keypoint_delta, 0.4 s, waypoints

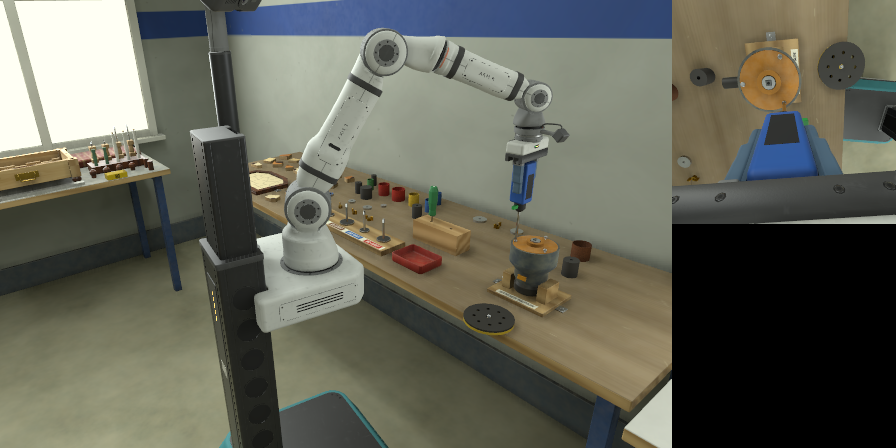R 461 411 1179, 1 100 0, -79 1 -61, 42. Base. Camera 1484, -1 39 92, 100 4 0

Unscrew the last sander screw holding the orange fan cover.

R501509501492500491508499504 B500500500
